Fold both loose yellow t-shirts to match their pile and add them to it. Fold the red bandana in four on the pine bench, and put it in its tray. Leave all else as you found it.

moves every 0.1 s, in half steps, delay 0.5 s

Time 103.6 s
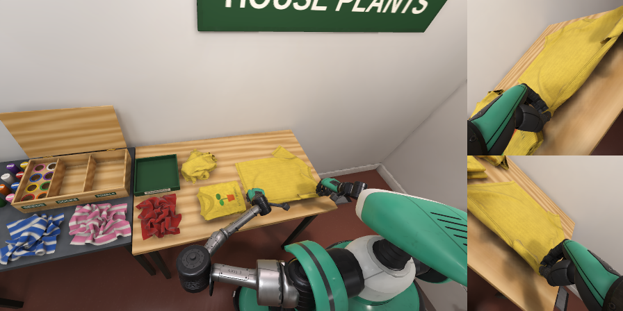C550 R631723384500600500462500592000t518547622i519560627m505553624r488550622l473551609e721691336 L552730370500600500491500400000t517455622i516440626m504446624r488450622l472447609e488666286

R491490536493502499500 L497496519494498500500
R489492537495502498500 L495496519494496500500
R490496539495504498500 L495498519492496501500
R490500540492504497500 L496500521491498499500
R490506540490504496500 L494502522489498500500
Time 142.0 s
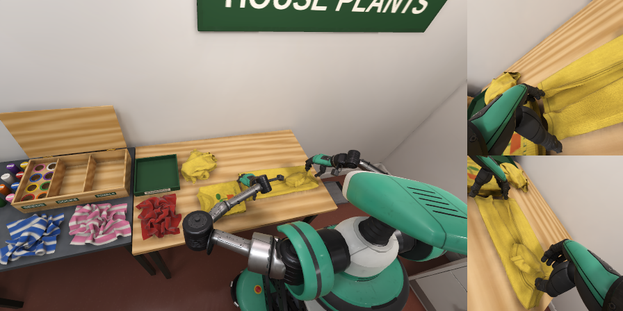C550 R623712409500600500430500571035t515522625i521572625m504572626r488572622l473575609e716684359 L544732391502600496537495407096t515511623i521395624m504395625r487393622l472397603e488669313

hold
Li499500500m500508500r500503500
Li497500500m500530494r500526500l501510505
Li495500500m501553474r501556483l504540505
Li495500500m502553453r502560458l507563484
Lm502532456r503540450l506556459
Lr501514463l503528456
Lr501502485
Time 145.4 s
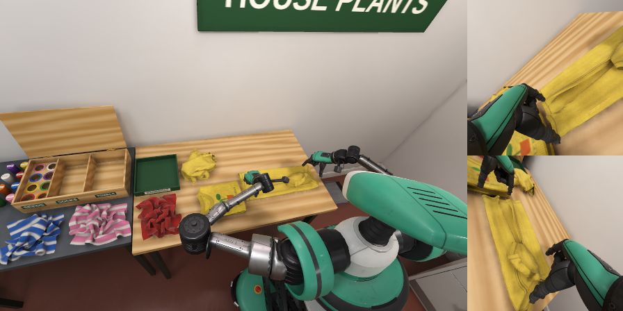C550 R623712413500600500421500561057t515497625i515595626m506544573r490540565l479539559e715684360 L548721389500600499516499401053t515500626i515407627m506456573r490460566l478461559e486665310

R506504521500482500500t500502500i500497500m501500500r499500500l501500500 L563502511499528498500t500497500i500504500m500501500r500500499l500500499
R506504521500482500500i500499500m500500501r500500501 L570500513500528500500t500496500i500503500m500501500r499500500l499500500
R509504522500482500500t500498499l500500501 L575500515500528500500t500497500i500503500r500500501l500501500
R510502524500484500500t500501499i500499500 L582498517500528500500t500486500i501514500m500500498r500500498l500500498e531504561
R510504524500484500500 L585498518500528500500t500497500i500502500m500499500r501500500l501500500e536502563
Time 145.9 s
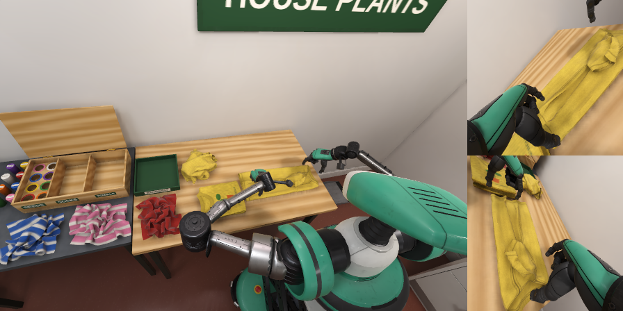C550 R625712417500600500413500550053t515500625i515592625m506544574r490540566l478539560e714684362 L556720390500600500493500400054t515501624i515407625m506456574r490460566l479461560e487664312

R510504524500484500500t500504500i500497500 L589498518500528500500t500498500i500499500e544504566
R509506522500482500500t500505500i500497500 L592500519502528499500t499501500i499497500r500500502e548508565
R509506522500482500500t500505500i500496500 L592500519501528497500
R509506522502484499500t500504500 L592500519500528500500t500502500i500500499
R509504522502484499500t500504500i500496500 L592498519500528500500t500497500i500502500
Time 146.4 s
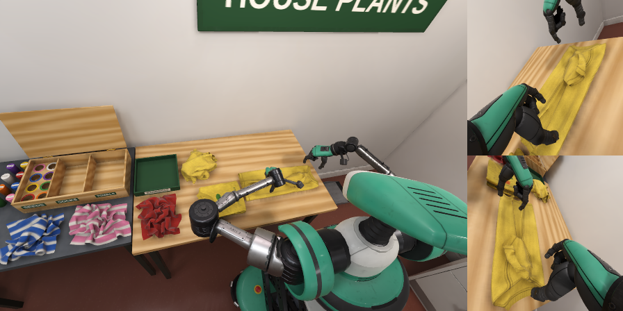C550 R626713423500600500407500536046t515504625i515586625m506544574r490540566l479539560e711684364 L574720393500600500469500405039t515491625i515418626m506457574r490460566l478461559e493666325

R508506520500484500500t500504500 L590498520502528499500t501492499i501508499m500500499r500500499
R507508519500482500500i500496500 L585498520501528497500t500498499i500503500m500501500e562498546
R505508517500482500500t500504500 L583498518500528500500t500500499
R506508515500482500500t500504500i500496500 L578498518500528500500t500492499i500508499m500500499r500500499l500500499
R506508515500484500500t500504500 L572500514502528499500t500498500i500502500m500500501r500500501l500500501
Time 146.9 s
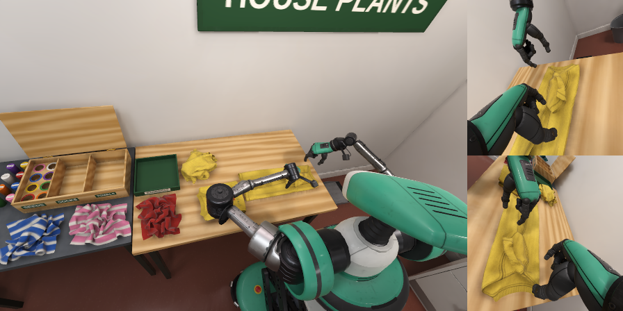C550 R629715429500600500402500522038t515510624i515582625m506544574r490540567l479539560e708685367 L597720398500600499446499416036t515489625i515419626m506456574r490460566l479461559e506668341

R505508513500484500500t500504500i500496500 L564500513501526497500t500496500i500503500
R502510510500484500500i500496500r500500499 L556500512501526497500t500497500i500503500m500500501r499500500l500500501
R502510506502482499500t500512498i501487498m500500498r500500498l500500498 L548500511500528500500t501487498i501514498m500500497r500500497l500500498
R501508504502482499500t500502500i500498500m501500500r500500499l501500500 L539498510500528500500t500497500i500502500m500499500r500500499l500500499
R501510502500486500500t500505499i500495499m501500500l501500500 L529500508500522500500t500492499i500507499m500500499
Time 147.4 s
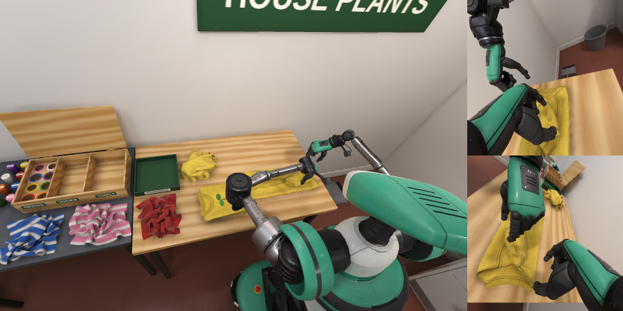C550 R630717434500600500400500506030t515515624i515577625m506544574r490540567l479539560e703686370 L619720403499600499427499432030t515485624i515423625m506457574r490460566l479461559e522668353

R501514502500492500500t499498501i499504501m500500501r500500501l500500501 L522506506502514499500t499504501i499494501m500500502r500500502l500500501
R500520500499496498500 L519514503
R500524500499496498500 L517522504500504500500
R500528500500496500500t500499500 L514528503500504500500
R500530500 L514532503500506500500e515510500
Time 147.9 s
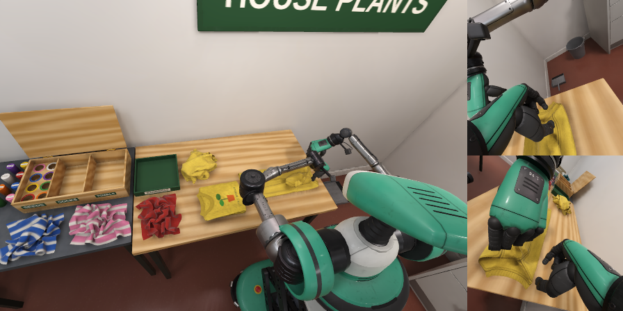C550 R631719436500600500400500491016t515525623i516567625m506544573r490540565l479539559e699686373 L632720406500600499413499451013t516473623i516435624m506457573r490460564l479461559e535669358

R502532499500498500500 L510534503e513510501
R500532500500496500500 L507536501500504500500e513514499
R500524500 L503528501500504500500
hold
L500502500
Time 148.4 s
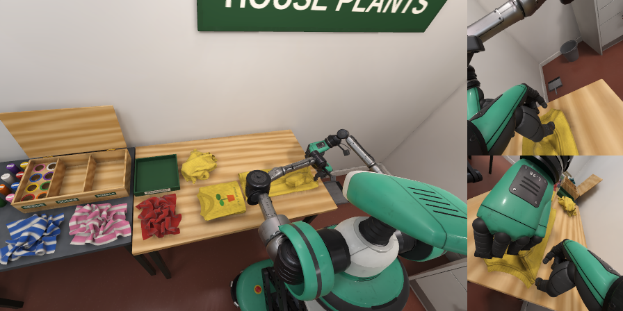C550 R631724436500600500401500486020t515523624i515571626m506544574r490540566l479539560e697687373 L637724407500600500409500459019t515477624i515429625m506457574r490460566l478461560e540671359

hold
hold
R499506498 L500504500
R500512500 L500510500
R500520500 L499518498
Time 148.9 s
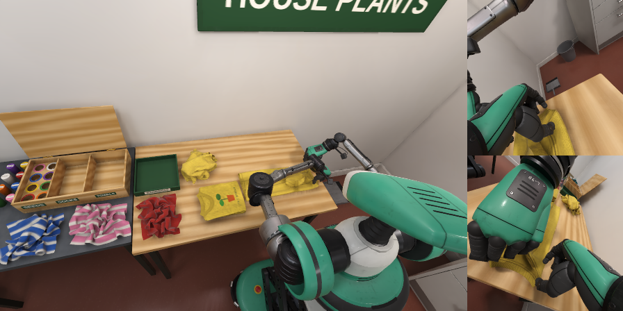C550 R632731436500600500401500484020t515522624i515571626m506544574r490540566l479539560e696689373 L639731407500600500408500462019t515477624i515429625m506457574r490460566l478461560e543674359

R500522500 L497520499
R500522500 L497522499
R500520500 L498522501
R500520500 L498520501
R500516500 L498516501
R500510500
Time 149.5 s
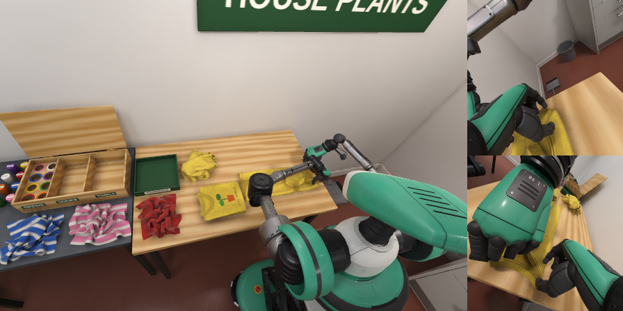C550 R632733436500600500401500484020t515522624i515571626m506544574r490540566l479539560e696690373 L639733407500600500408500462019t515477624i515429625m506457574r490460566l478461560e543675359

Ri500501500 Lt500501501
L500510500t500498500i500502500r500500499
Lt501494499i501507499m500500497r500499498l501500498
Ri500502500 Lt501491498i501509498r500500497
R500506500t500503500i500498500 L498510501t502484497i502514497m500500497r500500497l501500497
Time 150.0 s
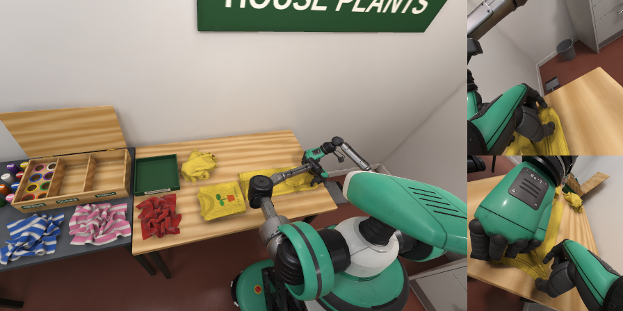C550 R631738436500600500401500484020t515522624i515570625m506544574r490540566l479539560e695691372 L639737407500600500408500462019t515477624i515429625m506457574r490460566l478461560e543677358

R498506501t501512498i501489498m500500498r500500498l500500498 L496510500t502481495i502516495m500500497r500500497
R496506500t502522494i503479494m500500497r500500497l501500497 Lt503475491i503522491m500500497r500500497l501500497
R496506500t503532488i505470488m500500497 L495508498t502482494i502515494m500500497r500500497
Rt503527489i504475489m500500497r500500497l501501497 L495506498t502485495i502513495m500500497r500500497l500499498
R496502500t502518493i503483493m500500497r500500497 L495506498t502488496i502511496m500500497r500500497l500500498
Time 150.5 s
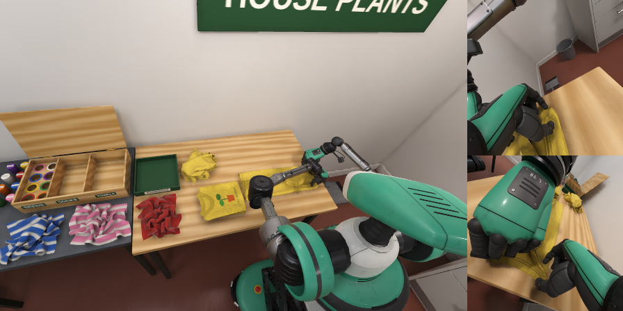C550 R631738436499600500401499484020t515522624i515570625m506544574r490540566l479539560e695692372 L638737407499600500408499462014t515474623i516434624m506457572r490460565l479461558e544677358

R496502500t502520492i503482492m500500497l501500498 L493506499t503485494i503515494m500500497l500500498
R494502500t502520491i503480491m500500497r500500497l500500498 L493506499t502487495i502514495m500500497r500499498l500499498
R496502500t502523490i503479490m500500497l500500498 L493506499t503481492i503519491
R496504500t502522490m500500497r500501497l500500498 L495506498t503480492i503520491m500499498l500499499
R497504499t502520492i503481492m500500497l500501498 Lt503481493i503518492r499499499l500499499
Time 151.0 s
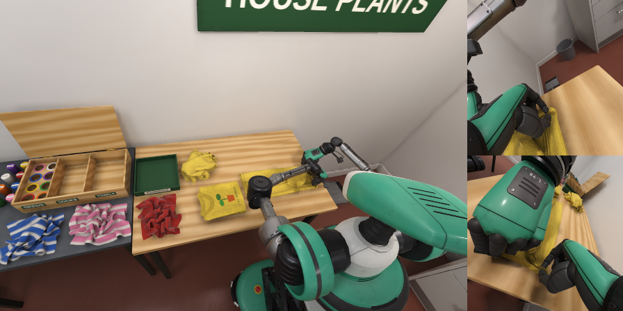C550 R631739436500600500401500484000t516539620i517554621m506544571r490540563l479539556e695692372 L638738407500600500408500462000t515461621i517445622m506457568r490460560l479461555e542678358

Rt501516494i502485494r500501498 L495508498t502483494i502517493m500499499
Rt501518493i502484493m500501498r499501498 Lt502481492i502520491m500499499r499499499l500499499
Ri502484493l500501499 Lt502480491i501521490r500499499
R498504501t503521491i504481491r499501499 L496508500t504477490i504524489
Rt503526488i505476488r500502499 L496508500t504475488i504525487r500498499
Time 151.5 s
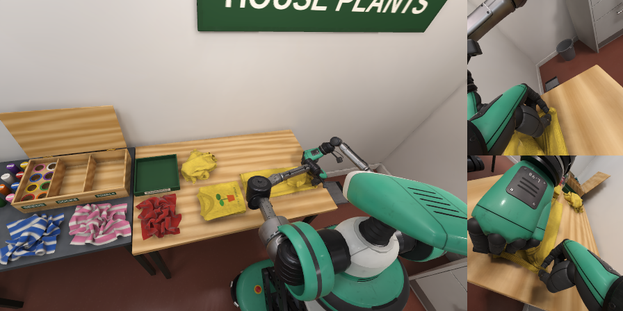C550 R630738436500600500401500484000t516539622i517554623m507544566r490540559l479540553e694692372 L637738407500600500408500462000t515460621i517445623m506456564r491459558l479459552e541678357

Rt503527487i505476487 Li504526487
R498504501t503528487i505475487 Lt505474487i505527486
Ri505475486
Lt505473487
Rt503529487i505474486
hold
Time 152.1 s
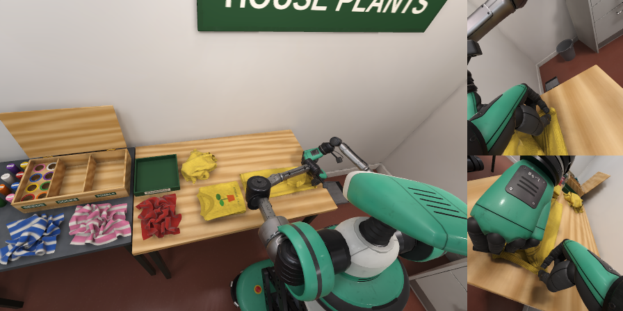C550 R629738436500600500401500484000t516538622i517553623m507545563r490543556l478541551e694692372 L637738406500600500408500462000t514460622i516445624m506455562r490457556l478458551e541678357

R498506501t503529486 Li505528485
Ri505473485 Lt505472486
Rt503530486
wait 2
R498494501t503530485i505472485 L494498500
R498482501 L494484500
R496472501e507486506 L496474500
R496466500i506471484 L497468497
R495464498t504531485 L497466497500502500500t505471486e491478504
R492464497500502500500 L495464498
R491464499 L493464499
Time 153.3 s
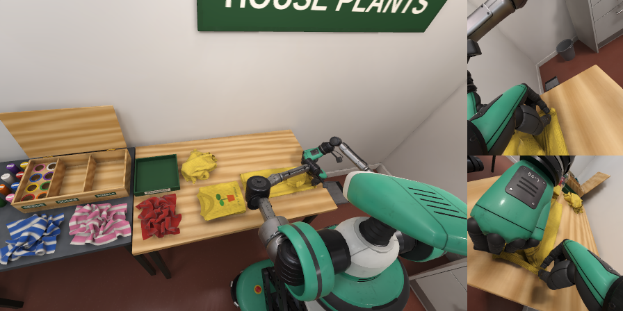C550 R629737436500600500401500484000t516539623i517554624m507545563r490543556l478541551e694692373 L636737406500600500408500462000t514460623i517446624m506455562r490457556l478458551e541678357

R491466499t504532484 L493464499
R491464499i506471483 L493466499i506529484
R490462497 L492464497500502500500
R488462496 L488462496
R483462494 L483460496
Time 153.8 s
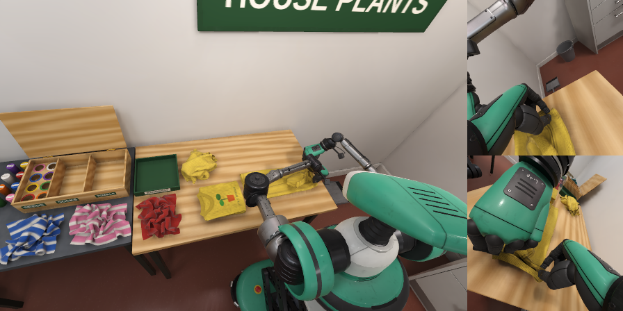C550 R627729436500600500401500484000t515539624i517553624m507545563r490543556l478541551e695689374 L635729406500600500407500463000t514460623i517446624m506455562r490457556l478458551e538673358

R476458494 L478458494
R472454494 L474456493
R468454491 L468456491
R466456490 L464456491
R461458488 L460456490e462476487
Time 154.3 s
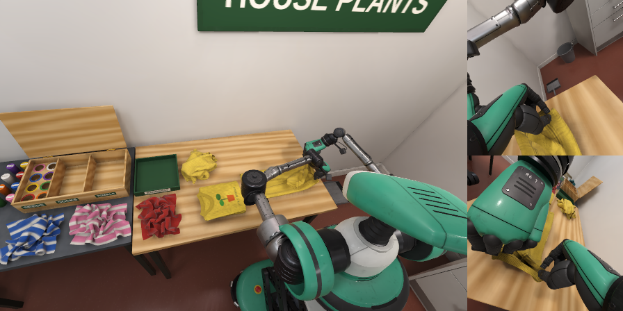C550 R625720436500600500401500485000t516539624i517553625m507545563r490543556l478541551e694687376 L632720406500600500407500463000t514460623i516446624m506455562r490457556l478458551e535670358

R456460487 L459460489e462476485
R456464487 L456464487
R454470488 L456468487
R452472489 L452472487499500498500
R449476486501502497500 L449476486
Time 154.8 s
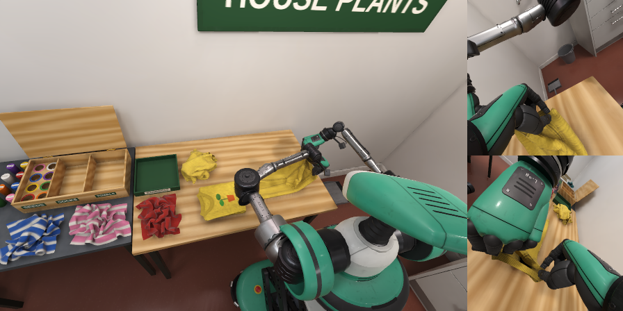C550 R617709434500600500401500485000t516539624i517553625m507545563r490543556l478541551e691684379 L625709404500600500407500463000t514460623i516446624m506455562r490457556l478458551e528666357

R445478486 L443478486501500497500
R439478483501500497500 L439480483501500497500
R435480483501500497500 L435482483500500496500
R432484482500500496500 L434484481e450496456
R433488484 L435488483501500497500e453496454
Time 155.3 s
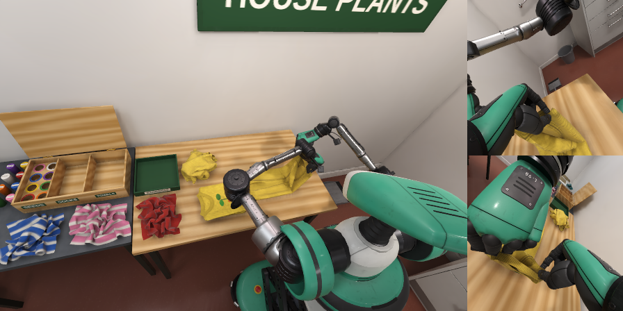C550 R605701431501600500401500485000t516539624i517553625m507545563r490543556l478541551e684681383 L613701401501600500407501463000t514460623i516446624m506455562r490457556l478458551e518662352

R435492483500500496500 L435492483501500497500e455500451
R437498482502500495500 L437500482500500496500e458508448
R437506482502500495500 L435504483502500495500e459510445
R435510483502500495500 L435510483501500493500e461510440
R435516483501500493500 L435518483501500493500e462512438
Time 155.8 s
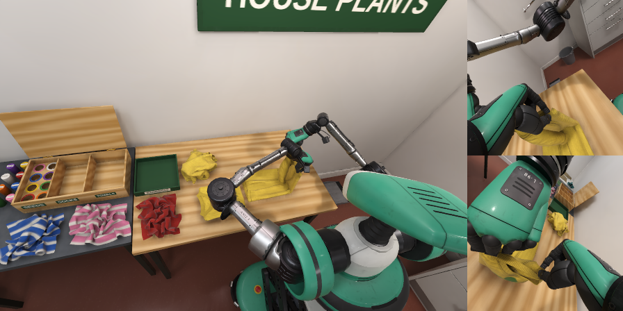C550 R590696427504600500401504485000t516539624i517553625m507545563r490543556l478541551e673679386 L597696397504600501407504463000t514460623i516446624m506455562r490457556l478458551e506662342

R436518485501500493500 L437520482502500495500
R439524483501500493500 L437526482502500495500
R442524484501500493500 L442524484501500493500
R446526485501500493500 L445526487501500493500
R452530487501500493500 L450530488502500495500t505471485
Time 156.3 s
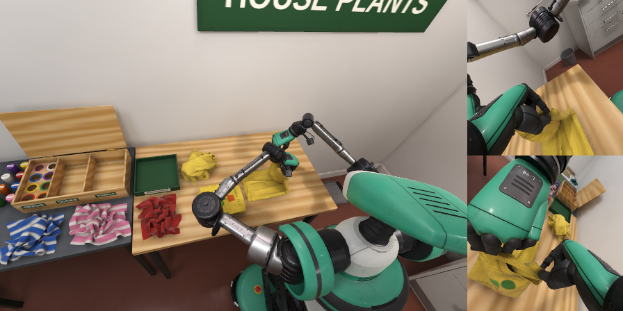C550 R573697423509600501402509485000t516539624i517553625m507545563r490543556l478541551e660676388 L581697393509600503408509463000t514460623i516446624m506455562r490457556l478458551e495663329

R454532488501500493500 L454534488504500494500
R455536490503500492500e456488487 L456538487503500492500
R457542489503500492500e456484487 L456542487503500492500
R461544490501500493500e458482487 L459546489503500492500
R466544490501500493500e458484487 L464546491503502492500
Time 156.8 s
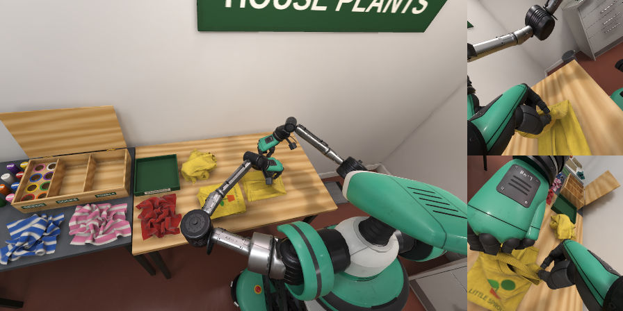C550 R559703419516599502402516485000t516539624i517553625m507545563r490543556l478541551e646673386 L566703390515599505408516463000t514460623i516446624m506455562r490457556l478458551e488666314

R471542492503500492500e460484486 L470544490503502492500
R474542493503500492500e458486482 L475542493503500492500
R479538496501500493500e462486481 L481538495502500495500
R485536495500500496500e467492483 L485536495500500496500
R488532498500500496500e469492482 L488534496502500495500
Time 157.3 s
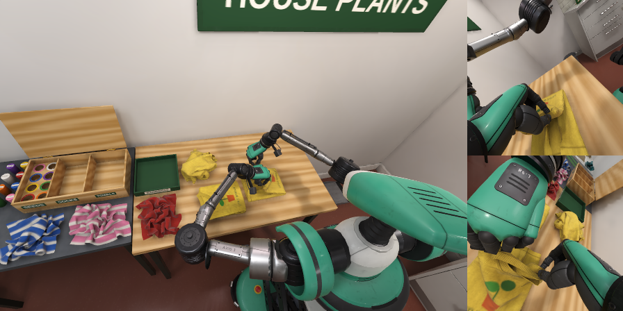C550 R548714417523597503404523485000t516539624i517553625m507545563r490543556l478541551e634670383 L556714387522597509410523464000t514460623i516446624m506455562r490457556l478458551e485667303

R488530498e467492481 L488532498
R488532498502500495500e464494474 L490532497503500497500
R490530497e461498473 L490528497502500495500
R494530496500500496500e464500469 L492528497
R499524496501500497500e468500474 L495526498501500497500
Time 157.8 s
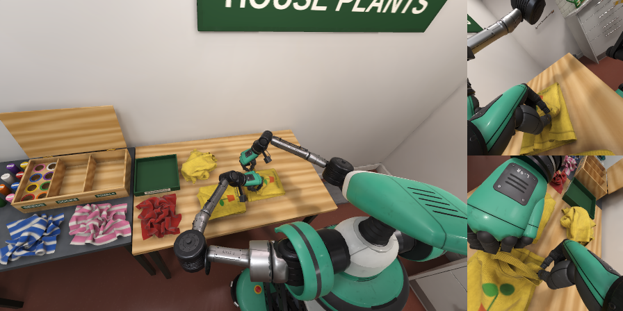C550 R543724415529596504406529485000t516539624i517553625m507545563r490543556l478541551e624667378 L551724386527596510411529465000t514460623i516446624m506455562r490457556l478458551e485670299

R500514500e481502484 L499518498501500497500
R500504500502500499500e491500495
Re496502501
hold
hold
